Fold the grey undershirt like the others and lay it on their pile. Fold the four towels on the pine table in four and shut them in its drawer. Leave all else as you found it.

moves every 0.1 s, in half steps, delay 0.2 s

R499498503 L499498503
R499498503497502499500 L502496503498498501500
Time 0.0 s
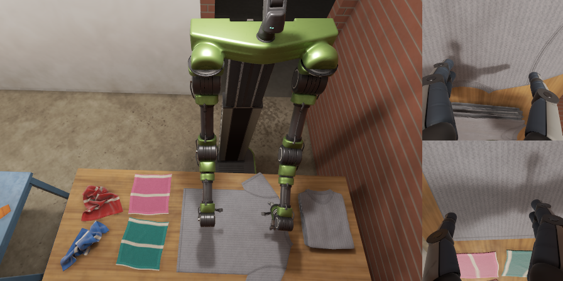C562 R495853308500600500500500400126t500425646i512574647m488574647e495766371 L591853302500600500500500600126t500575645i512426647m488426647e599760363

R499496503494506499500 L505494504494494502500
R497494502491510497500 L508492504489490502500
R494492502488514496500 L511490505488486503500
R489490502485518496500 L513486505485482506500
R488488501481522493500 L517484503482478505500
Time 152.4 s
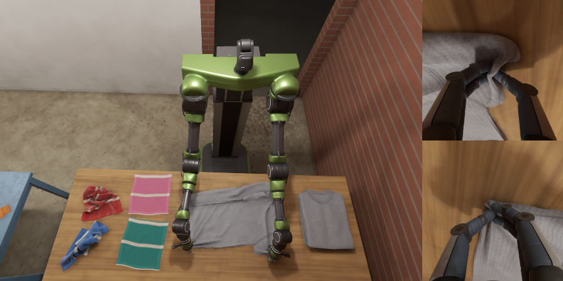C562 R466871263500600492466507594000t500496645i512506647m488506645e472810369 L587874252501600496465497407002t500509646i512490646m488489646e592794354

Lt500498499i500501500
L500506507m500506500
Lt500489495i500508497m500507497
Lt500478489i500516493m500514493
Lt500470482i500522489m500520489
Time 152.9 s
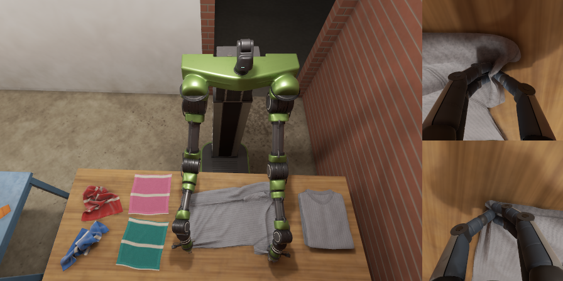C562 R466871263500600492466507594000t500496645i512506647m488506645e472810369 L588874252500600496465497407000t500508647i512491647m488492647e592795354

Lt500471481i500523488m500521489
hold
Lt500472482
Li500522489
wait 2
R501496504 L501498509
R500494507498500501500 L501492512498500501500
R501492509496500501500 L500482517496500501500
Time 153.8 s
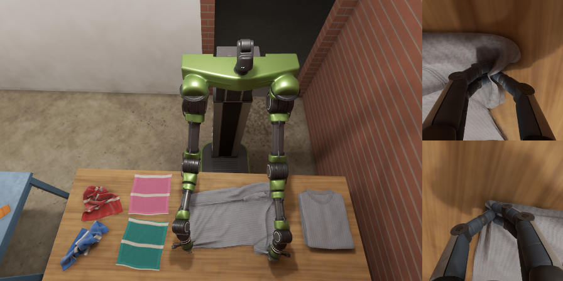C562 R466871263500600492466507594000t500496645i512506647m488506645e472810369 L587874252500600496465497407000t500505646i512492647m488492646e592795354

R500488510494500502500 L499472520
R499486513493500500500 L497464524494500502500
R498484516491500501500 L498458526494500502500
R500486517490500500500 L497456528493498500500
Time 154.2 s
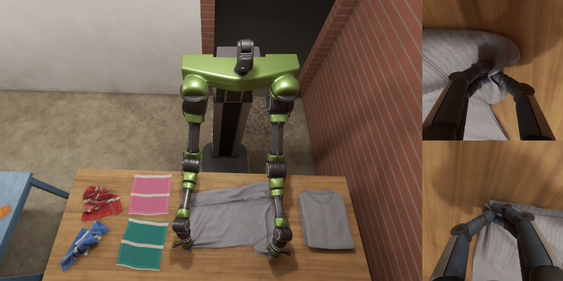C562 R466869264500600490466509593000t500496645i512506647m488506645e472812371 L587871254500600494465495407000t500505646i512492647m488492646e592801359

R500484517490500500500 L498452533493498500500
R498484518488500501500 L494448538490498500500
R498484518488500501500 L495446542490500500500
R499484520486500500500 L494448545490500500500
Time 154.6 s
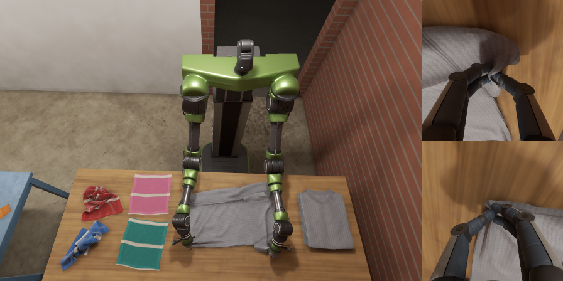C562 R466867266500599485466514593000t500496645i512506647m488506645e472816376 L587864259500599490465490407000t500505646i512492647m488492646e592808367

R499486520487500499500 L494450548491500501500
R499488520486500500500 L494452548491498501500
R498488518488498501500 L493452551488500501500
R498488518487498502500 L493452553487500499500
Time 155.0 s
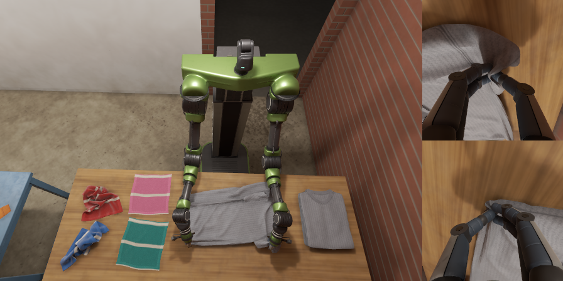C562 R465865269500597477466522591000t500496645i512506647m488506645e473820383 L586855266500599484466485407000t500505646i512492647m488492646e591816376

R498486518486498500500 L492454556486500500500
R499490520486500500500 L492454559486500500500
R498490518486500500500 L491456562488500501500
R498494518487500499500 L492458563488500501500
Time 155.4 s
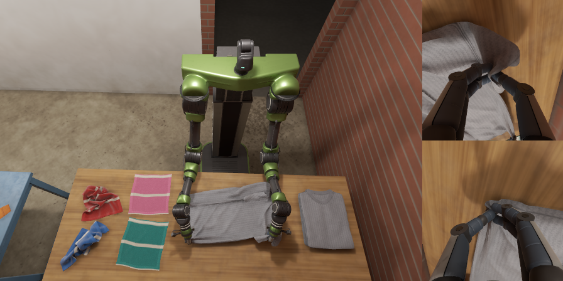C562 R465863271499595469465529589000t500496645i512506647m488506645e473823389 L585847275500597476466477409000t500505646i512492647m488492646e590822386

R498496518488498501500 L492462563488500501500m500520490
R498498518487498499500 L492470563487500499500
R496498519487498502500 L492476563487500499500
R497500521486498500500 L492486563486500500500
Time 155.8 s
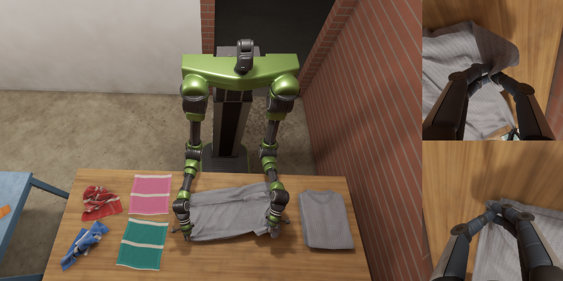C562 R465862274500593462464535586000t500496645i512506647m488506645e474826395 L583840285500595469466470411000t500505646i512492646m488492646e590826396

R497500521487500502500 L492496563486500500500
R499502520486500500500 L492510563484500501500
R499504520486500500500 L492520563484500501500
R497506521486498500500 L493530565484500501500
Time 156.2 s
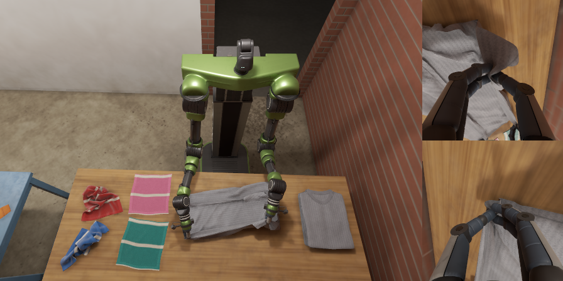C562 R464862277499589455464542583000t500496645i512506647m488506645e474828401 L582838295500592461466463414000t500505646i512492646m488493646e590830409

R497506521487498502500 L493534565483500500500
R497506521487498502500 L493540565483500500500
R499506520487498502500 L492542563483500500500
R499508520486498500500 L493544561486500500500
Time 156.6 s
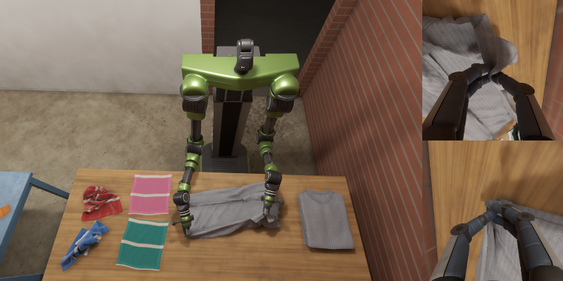C562 R464863280500585448463548579000t500496644i512506647m488506645e475830407 L580843306500588452466455418000t500505646i512492646m488493646e590832426

R498506518486498500500 L493542558486500500500
R498508518486500500500 L494542555484502498500
R498508518486500500500 L493544553484502498500
R498510518487500502500 L493546551484502498500
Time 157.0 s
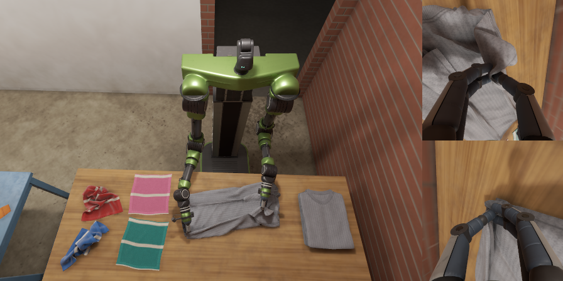C562 R463864283500581441462554575000t500496644i512506648m488506645e476831413 L579850316500583444466447422000t500505646i512492646m488493646e591831443

R498510518488498501500 L494546548484502498500
R498510516488498501500 L495542542487502499500
R497510514490500500500 L494540538487502499500
R498508511491500501500 L495536532490502500500
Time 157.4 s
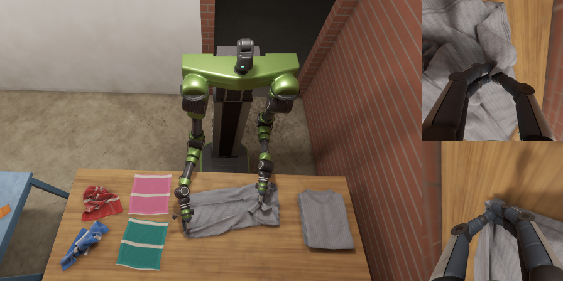C562 R463866286500576435461560570000t500496644i512506648m488506645e477832418 L578858324500578437464441428000t500505646i512492646m488493646e593828456

R500508510491500501500 L495534528490502500500
R501506509 L497528524493502500500
R501506509494500499500 L497524521494500499500
R499502506496500501500 L500516514
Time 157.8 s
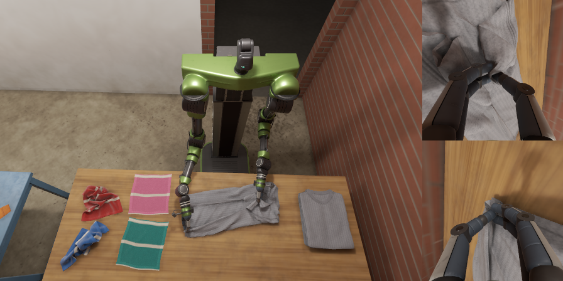C562 R463867287500572431461563567000t500497644i512506648m488506645e478832421 L577864329500573432463437432000t500505646i512492646m488493646e595826463

L500508507497500499500
hold
hold
hold
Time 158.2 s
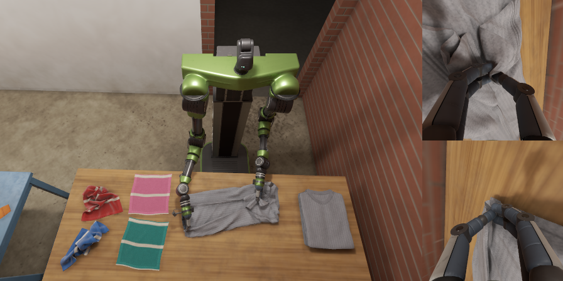C562 R463868288499571430461565565000t500497644i512506648m488506645e478832422 L577867331500572431463436433000t500505646i512492646m488493646e596825466

L499498503
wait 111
R500498507 L493498507502504496500
R500498514 L489498512503508491500
R498498518499498498500 L482496517504512488500
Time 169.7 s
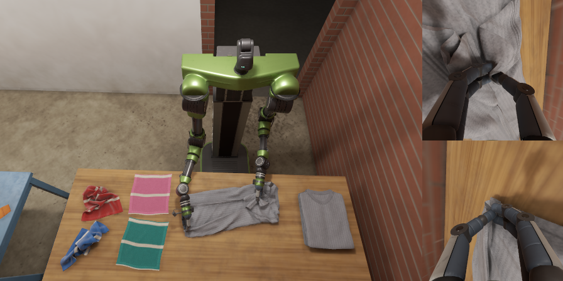C562 R462868288499571430460565565000t500497644i512506648m488506645e478832422 L577867331500572431463435433000t500505646i512492646m488493646e596825466

R498498518 L484496516504512488500
R499498513 L487496513504510492500
L494498506
hold
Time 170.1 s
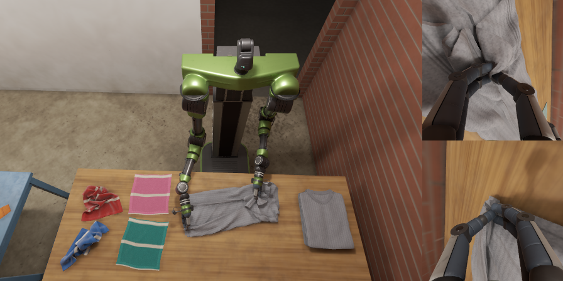C562 R462868291500571429460565565000t500497644i512506648m488506645e478832424 L574866333500574432455440434000t500505646i512492646m488493646e597824467

hold
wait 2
R499498503
Rt500524485i500477487m500484492 Lm500519490
Rt500514491i500486492m500491496 Lt500483489i500513494m500511494
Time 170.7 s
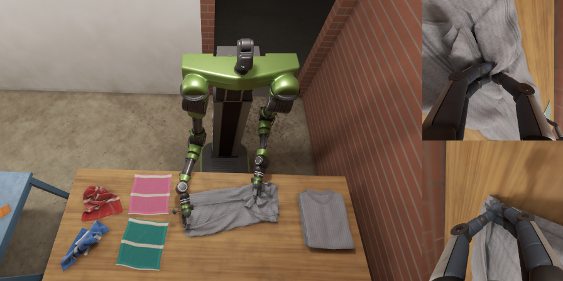C562 R462868291501571429460565565000t500497644i512506647m488507645e479832425 L574866333500574433453441434000t500505646i512492646m488493646e597824467

Rt500495498i500504497m500506500 Lt500503497i500497499m500496499
Rt500482501i500514499m500516502 Lt500518499i500485500m500485500
Rt500479502i500518500m500518502 Lt500520500i500483501m500483501
Rt500481502i500516501 Lt500519501i500484501m500485501
Rt500491501i500508501m500506501 Lt500508501i500493501m500493501
Rt500497500 Lt500501500i500498500m500498500
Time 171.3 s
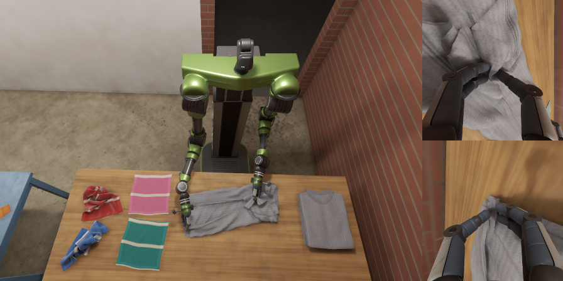C562 R462868291501571429460565565017t500483645i512516646m488518646e479832425 L574866333500574433453441434019t500518645i512482646m488483646e597824467

hold
hold
hold
hold
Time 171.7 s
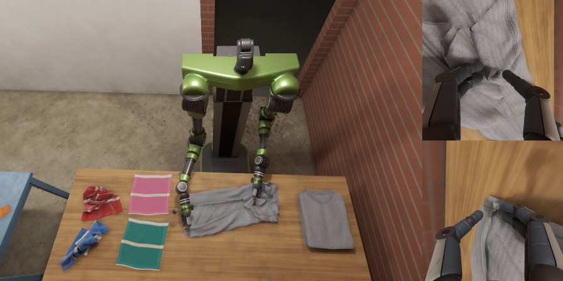C562 R462868291501571429460565565033t500475645i512524647m488524647e479832425 L574866333500574433453441434032t500525645i512476647m488476646e597824467

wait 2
R499498503 L499498503
R498496511502500499500 L498494511502500499500
R497490524504502499500 L496488519503502498500
R496482537507502500500 L496480529508502497500
R496474544510500500500 L497472536511504498500
R497462546513498501500 L501466533514504495500
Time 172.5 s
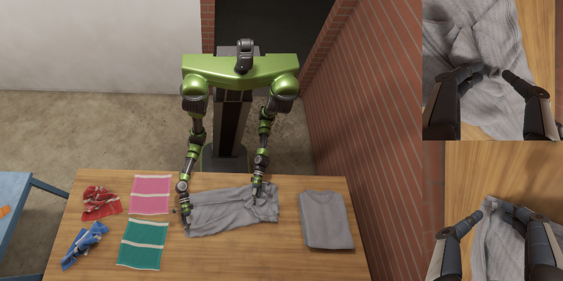C562 R462867293501572430461564566033t500475645i512524647m488524647e479832426 L573865335500575434452442434032t500525645i512476647m488476646e597824467

R500452543518498502500 L504458527517506496500
R503442539521496503500 L508450519518506495500
R505434533522496504500 L512446514518508495500
R506432523519494504500 L514444510518508495500
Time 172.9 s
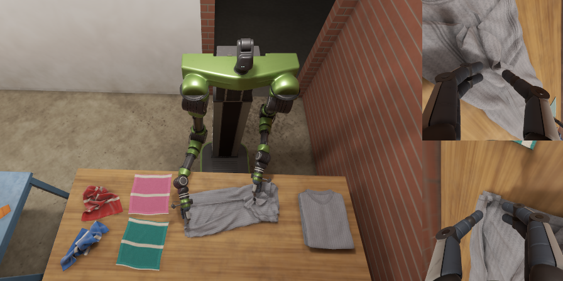C562 R462861301500577436460558570033t500475645i512524647m488524647e480832430 L573860340500580440449449431032t500525645i512476647m488476646e598823470

R509432513518494505500 L515444504518508495500
R513434508513492505500 L516444502515508494500
R518436505512490507500 L517444496514508495500
R522436504511490505500 L518446490511506498500
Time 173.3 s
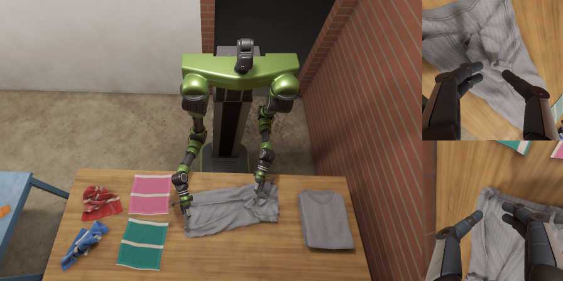C562 R463850304500584445456549575033t500475645i512524647m488524647e480832429 L576851342500586449444458428032t500525645i512476647m488476646e595824468

R527434504511490505500 L517446486511506498500
R534434504511490505500 L518446480511506498500
R538434503511490505500 L520446477511508495500
R540438502511490505500 L521450474509508496500
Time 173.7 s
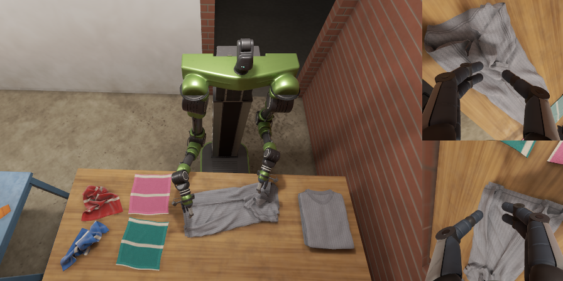C562 R467839305500587451450543575033t500475645i512524647m488524647e478832423 L578841340500589455441464428032t500525645i512476647m488476646e592827460

R537444501511490505500 L521454474509506496500
R533452502508492504500 L518462476508504497500
R527462504 L514470481506504498500
R517478503503496501500 L508482487
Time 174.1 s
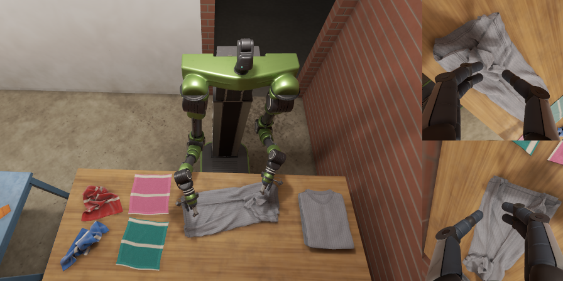C562 R473829305500590456444536575033t500475645i512524647m488524647e477831416 L582833336500592460437469429032t500525645i512476647m488476646e590831447

L504490495
hold
R499498503500500500500
hold
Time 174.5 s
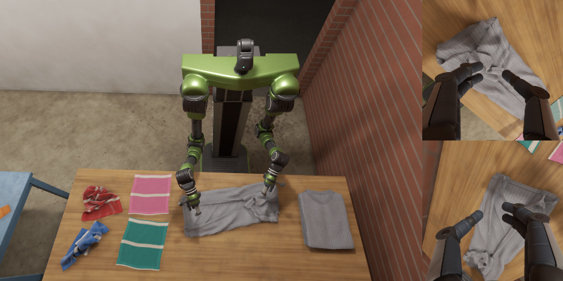C562 R476826305500591458443535574033t500475645i512524647m488524647e477831412 L583830333500593462436471429032t500525645i512476647m488476646e590832439

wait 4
L498502501
hold
hold
L501498502
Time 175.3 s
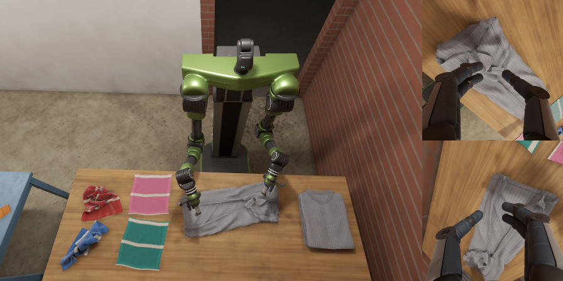C562 R476825305500591458443535574033t500475645i512524647m488524647e477831412 L583831333500593462436471429032t500525645i512476647m488476646e590832438

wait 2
B499500502
B498498510
B497494520
B495491532
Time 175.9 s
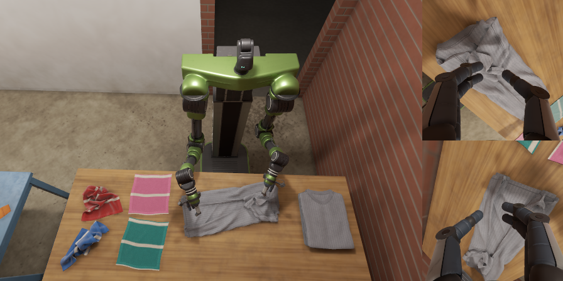C562 R476826305500591458443535574033t500475645i512524647m488524647e477831412 L583831333500593462436471429032t500525645i512476647m488476646e590832439

B493488542
B491486552
B490483560
B489482568
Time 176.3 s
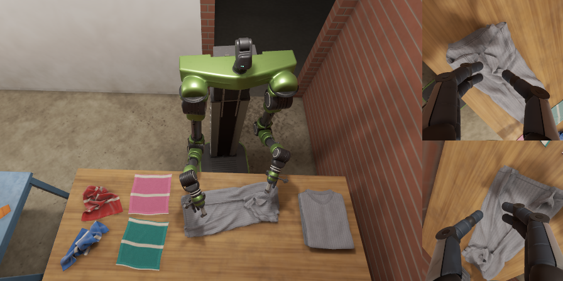C562 R485826303504591458437535569033t500475645i512524647m488524647e477831409 L590831339503593463442471424032t500525645i512476647m488476646e587832445

B488480574
B487478579
B487477582
B487477584
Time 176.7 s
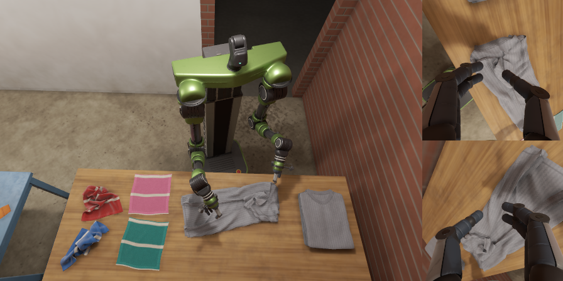C562 R506825300512591460425535556033t500475645i512524647m488524647e478831403 L602831356510593464458471414032t500525645i512476647m488476646e580832459

B487477584
B486477582
B487478579
B488479575
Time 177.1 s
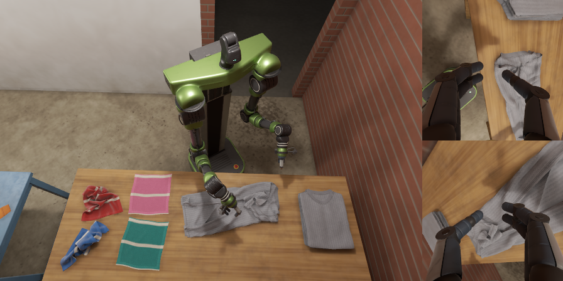C562 R532825302521591463414535537033t500475645i512524647m488524647e481831396 L612831379519593467479471407032t500525645i512476647m488476646e566832474

B489481570
B490483563
B491485554
B492488545
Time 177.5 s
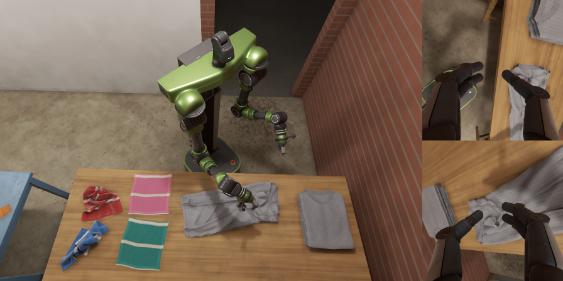C562 R555825310528591469408535517033t500475645i512524647m488524647e485831390 L616831402525593472500471404032t500525645i512476647m488476646e551832485

B494491534
R499498503 B496494524
B498496512
hold
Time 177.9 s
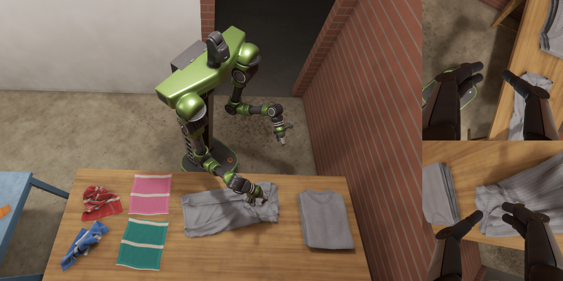C562 R568825317532591473406535504033t500475645i512524647m488524647e488831387 L617830417529593476513471405032t500525645i512476647m488476646e541832490

hold
hold
hold
R498496501 L498496501
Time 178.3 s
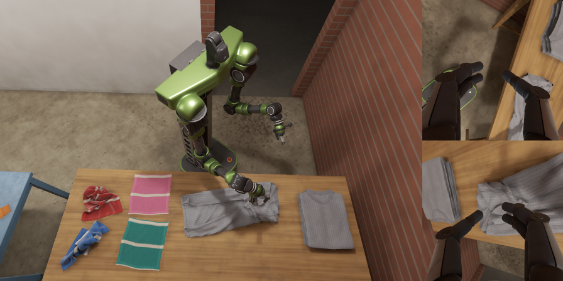C562 R570826318533591474406535502033t500475645i512524647m488524647e489831386 L617831419529593476515471405032t500525645i512476647m488476646e539832491

R498486501e502488499 L498488501e502488499
R498470501e502472499 L498470501e502472499
R498452501e502456499 L498452501e502456499
R498440501e502448496 L498440501e505448497
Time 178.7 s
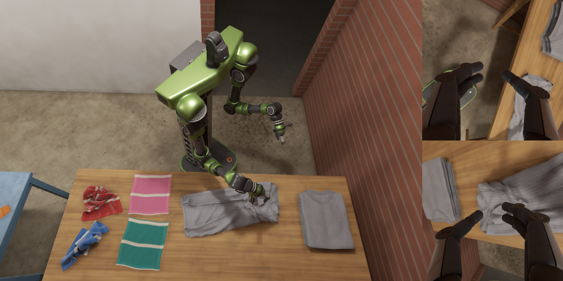C562 R570825318533591474406535502033t500475645i512524647m488524647e489830386 L616830419529593476515471405032t500525645i512476647m488476646e539832491

R498436501e504444495 L499436503e507446496
R498442501e503446498 L499442503e503446498
R498456501e496448505 L498456501e495446503
L498476501
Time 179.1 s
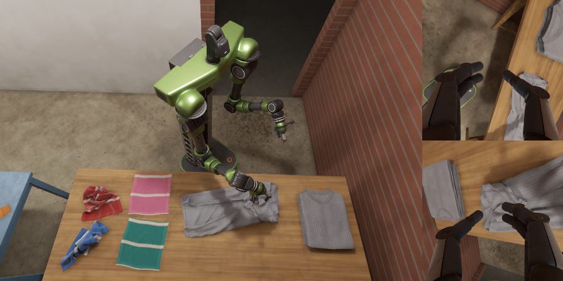C562 R570816318533591474406535502033t500475645i512524647m488524647e489822386 L616821419529593476515471405032t500525645i512476647m488476646e540824490

R499490503
hold
hold
hold
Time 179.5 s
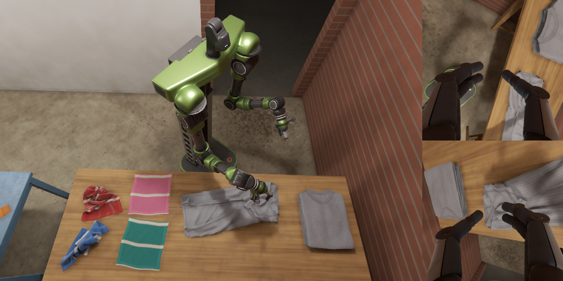C562 R570811318533591474406535502033t500475645i512524647m488524647e489816386 L616816419529593476515471405032t500525645i512476647m488476646e539817491

hold
R504502499501498502500t500496500i500504500m500505500 L497498492500506500500t500504500i500496500m500496500
R513508494502498506500 L496498483503512501500
R524516489501496509500 L495500472504520502500m500496500
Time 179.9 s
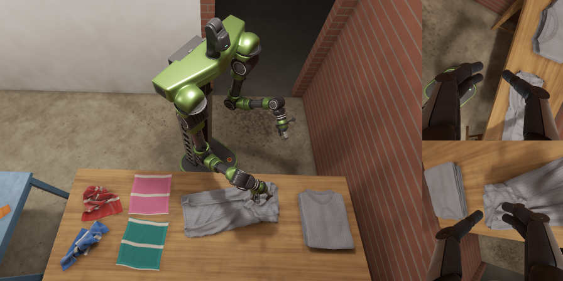C562 R571811318533591474406535502033t500475645i512524647m488524647e489816386 L617816419529593476515471405032t500525645i512476647m488476646e539817491

R532522486503496512500 L494504463507526503500
R538528481503494515500 L493508454508532504500
R543534481504494517500 L490512446508536504500
R544538480505492518500 L488516440508540504500
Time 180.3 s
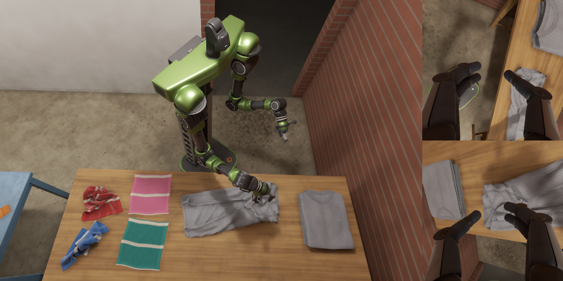C562 R574813317529592475405530501041t500471645i512528647m488529647e492815383 L616816415526593476506473404040t500529645i512472647m488472646e543817488

R545540481505492518500 L489522437508542504500
R544542480505492518500 L488526436509542506500
R544544480505492518500 L488530436509542506500
R541544482506492520500 L487532434509544506500
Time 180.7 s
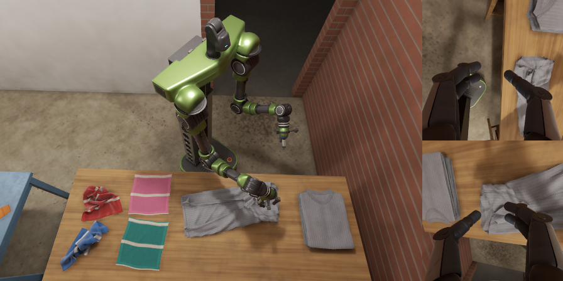C562 R581820313520596479402520498041t500471645i512528647m488529647e499812377 L614819405519595476485478404040t500529645i512472647m488472646e551817482

R538546481505492521500 L488534433508544504500
R536546485503492519500 L487536434508542504500
R534548486505492518500 L487538434508542504500
R533548488506492513500 L486540432511542505500
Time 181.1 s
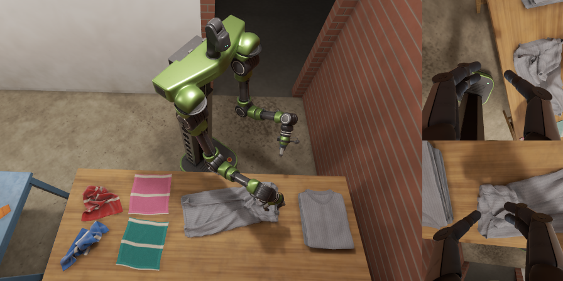C562 R588828309509598483401508494041t500471645i512528647m488529647e507808372 L612825393509597478461483409040t500529645i512472647m488472646e559816474

R530550487508494509500 L486542432511542505500
R528554488508494504500 L485546431511542502500
R525554488508496502500 L483550432512542499500
R525556488509496499500 L482558430512542497500
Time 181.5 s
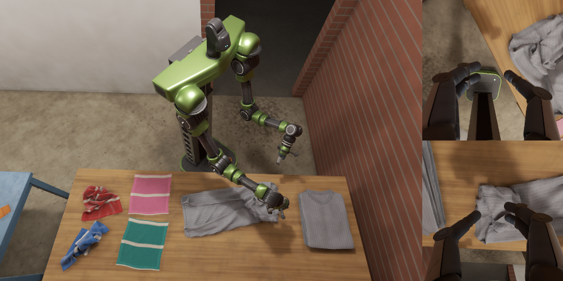C562 R594836307501599487401499489041t500471645i512528647m488529647e513804367 L610832382502598482440487421040t500529645i512472647m488472646e566813464

R524556489509498499500 L482566430512542497500
R522558490509496499500 L482572430512542497500
R520558494509496499500 L483576432512540497500
R517552493507496500500 L483572439511536498500
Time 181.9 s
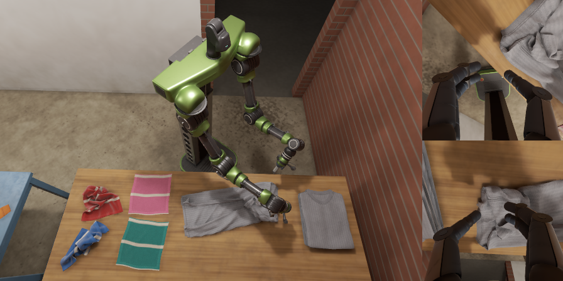C562 R599846305500600493401499487041t500471645i512528647m488529647e517801364 L607842370499599490422493437040t500529645i512472647m488472646e571808454

R514546495507498500500 L483564446509530496500
R511536498 L486552458508524497500
R506530501504498499500 L489540469505520497500
R503516501 L492524481
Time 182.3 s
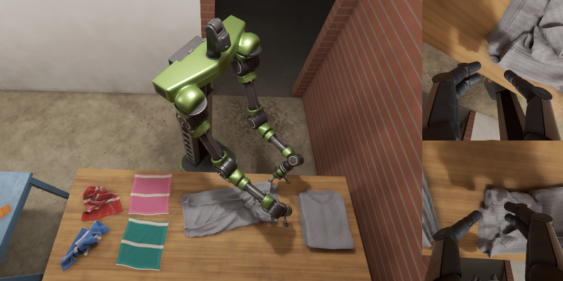C562 R602856303500600498401500485041t500471645i512528647m488529647e521797360 L605855359499600497410498456040t500529645i512472647m488472646e574802441

hold
hold
hold
hold
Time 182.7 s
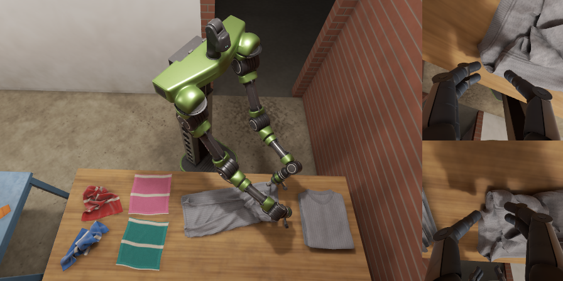C562 R603860303500600500401500484041t500471645i512528647m488529647e522795359 L603860354500600500407500464040t500529645i512472647m488472646e576797435

R499498503
hold
R502498503 L502498503
hold
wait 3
